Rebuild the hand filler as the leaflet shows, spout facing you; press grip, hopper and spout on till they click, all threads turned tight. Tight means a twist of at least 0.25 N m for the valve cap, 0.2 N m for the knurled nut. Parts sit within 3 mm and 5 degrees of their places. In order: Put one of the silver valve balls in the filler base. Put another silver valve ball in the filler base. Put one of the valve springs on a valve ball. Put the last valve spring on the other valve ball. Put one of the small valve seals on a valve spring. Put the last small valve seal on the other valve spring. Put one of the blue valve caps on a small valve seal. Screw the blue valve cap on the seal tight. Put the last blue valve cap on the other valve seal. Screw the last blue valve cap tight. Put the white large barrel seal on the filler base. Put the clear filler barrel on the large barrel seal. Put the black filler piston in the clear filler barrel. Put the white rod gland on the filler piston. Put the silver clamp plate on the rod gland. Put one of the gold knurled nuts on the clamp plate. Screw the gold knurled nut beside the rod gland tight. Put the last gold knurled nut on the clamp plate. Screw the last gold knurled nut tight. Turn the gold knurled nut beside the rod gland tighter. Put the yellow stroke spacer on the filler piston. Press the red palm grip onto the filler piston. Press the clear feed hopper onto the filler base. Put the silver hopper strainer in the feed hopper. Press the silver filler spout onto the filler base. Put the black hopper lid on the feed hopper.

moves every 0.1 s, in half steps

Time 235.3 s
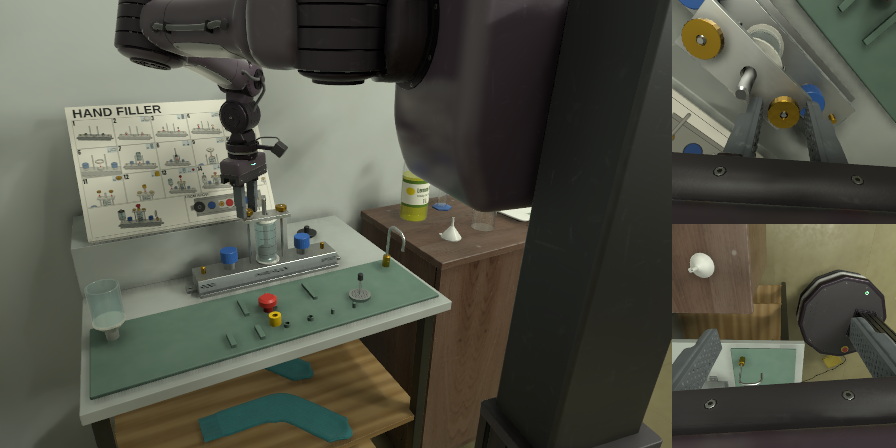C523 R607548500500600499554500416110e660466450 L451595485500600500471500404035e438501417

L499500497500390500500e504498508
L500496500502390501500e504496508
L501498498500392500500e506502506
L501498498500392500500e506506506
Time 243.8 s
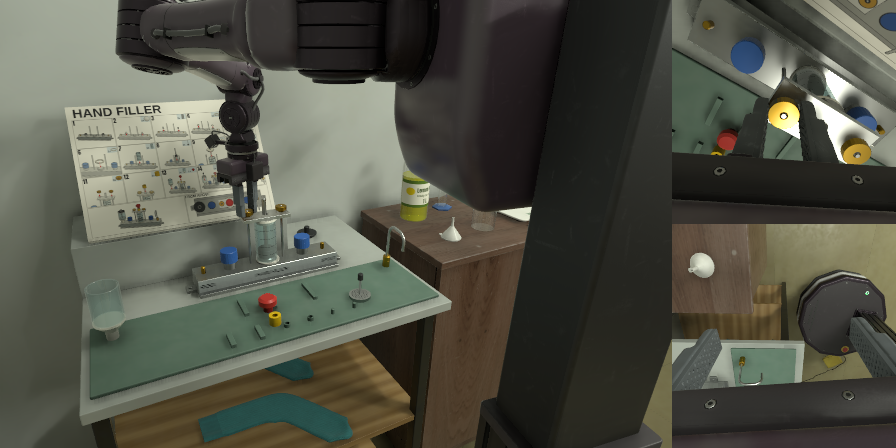C523 R607548500500600499554500416110e660465449 L451595486500600500559500580025e438503417

L502500497500500500494
hold
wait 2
L502500497500548500500
L502500497500594500500e505484511
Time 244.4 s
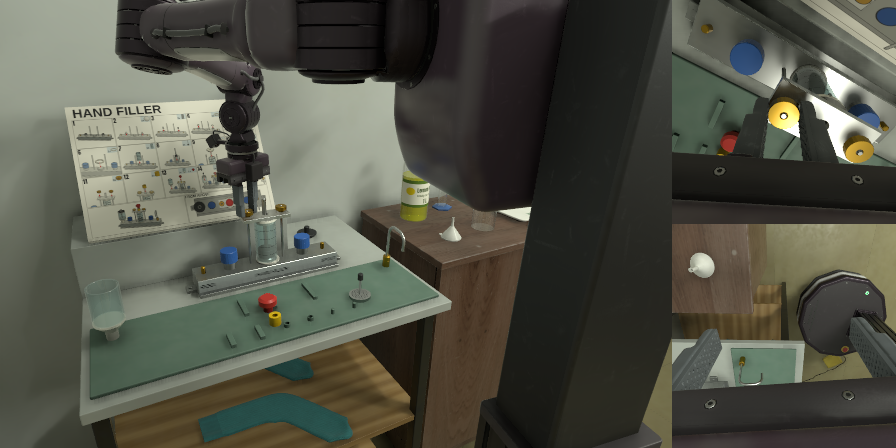C523 R607548500500600499554500416110e660465449 L451595486500600500570500571025e438502417

L502500497500610500500
L502500497500610500500
L502500497500610500500e507478512
Re496498507 L501500496500610500500
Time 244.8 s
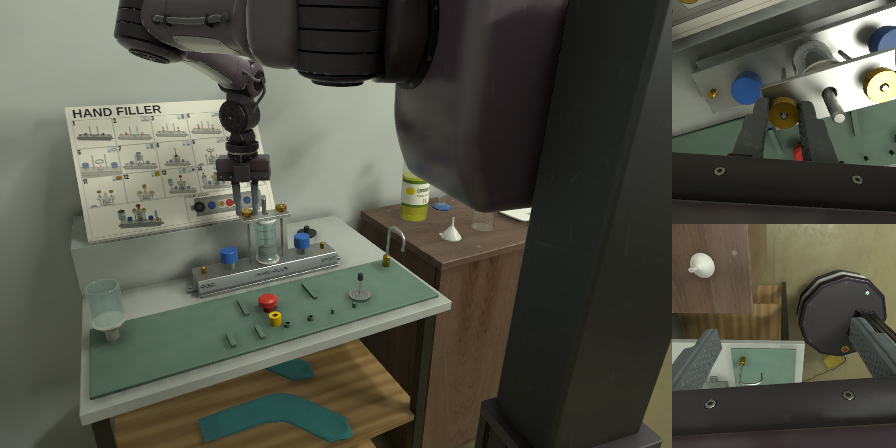C523 R607548500500600499554500416110e660464449 L451595486500600500600500496025e438498418

L501500496499610502500
L501500496499610502500e509482511
L501500496500608500500
L501500496500608500500
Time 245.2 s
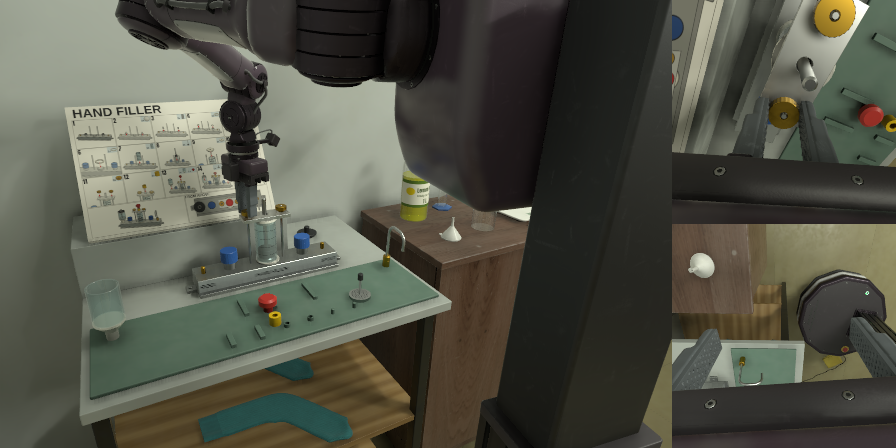C523 R607548500500600499554500416110e660465449 L451596486500600500564500423025e440493419

L499500497500610500500
L499500497500610500500e504498505
L499500497500610500500e502504504
L498500496500610500500e501510503
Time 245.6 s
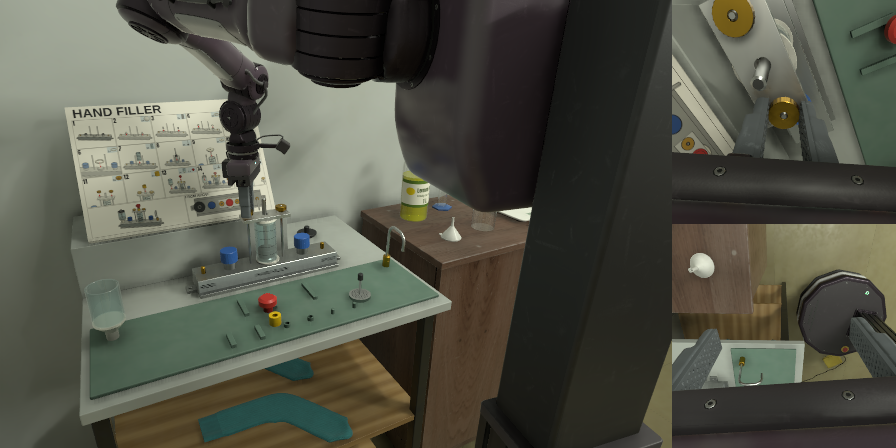C523 R607548500500600499554500416110e660465449 L451596485500600500485500401025e440492419

L499500497502608501500
L499500497502608501500e504500505
L498500499500610500500e502506504
L498500499500610500500
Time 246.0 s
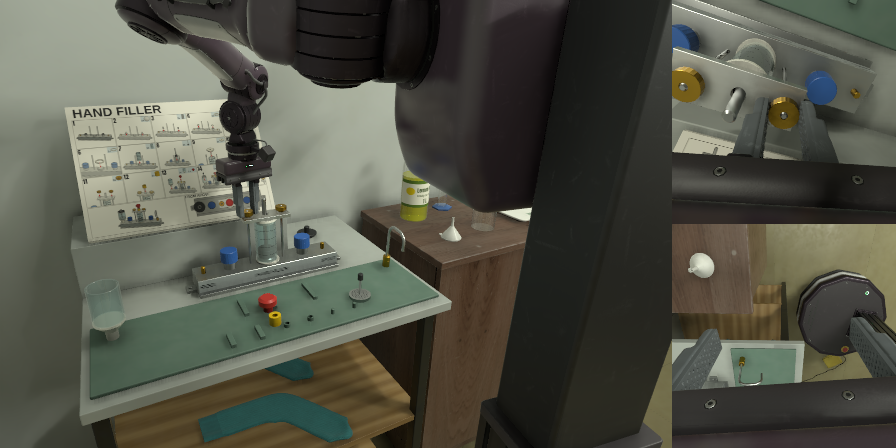C523 R607548500500600499554500416110e660465449 L451596485500600500417500445025e440492419

L498500499500608500500e506502509
L498500499502608501500e502502504
L498500499502610501500e502506504
L500500500500610500500e502504504
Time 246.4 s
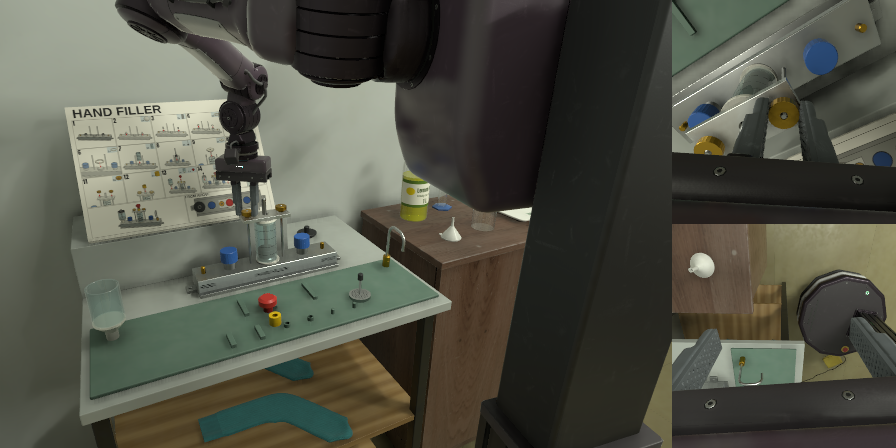C523 R607548500500600499554500416110e660465449 L451596485500600500403500525025e440492419

L500500500500610500500e504508508
L500500500500610500500e504508508
L501500498500610500500
L501500498500610500510
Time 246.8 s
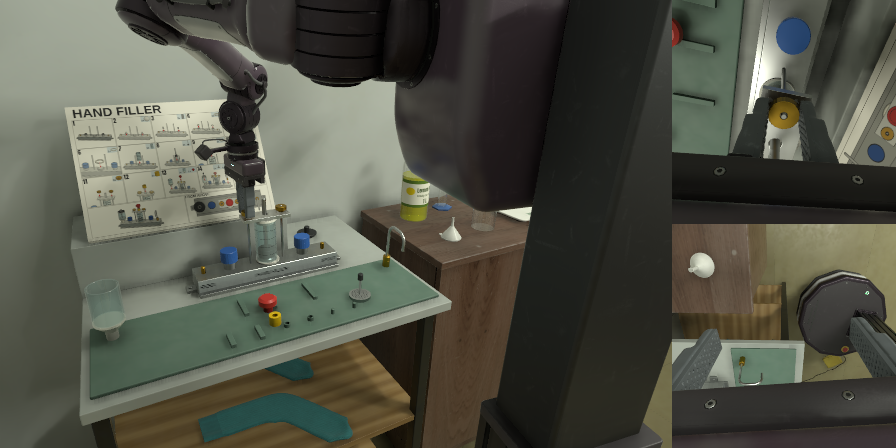C523 R607548500500600499554500416110e660465449 L451596485500600500454500589025e440492419

L501500498500610500509
L501500498500602500500
L501500498500562500500
L501498498500522500500
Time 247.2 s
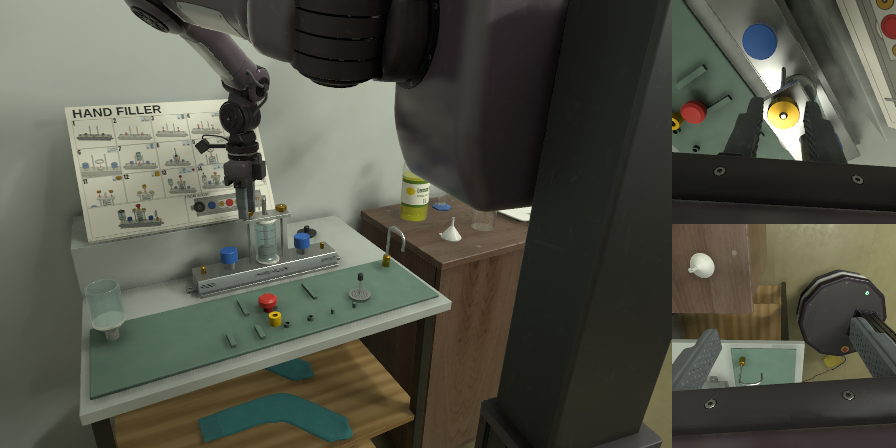C523 R607548500500600499554500416110e660465449 L451596486500600500520500598034e442488421

hold
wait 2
L499498497
hold
hold
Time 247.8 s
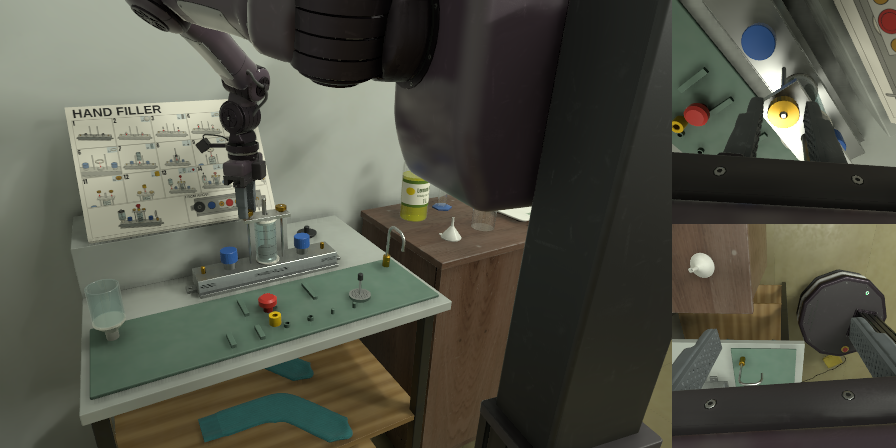C523 R607548500500600499554500416110e660465449 L451596486500600500522500598034e442488421

L499498497502452501500
L499498497502406501500
L499500497500392500500
L499500497501392498500
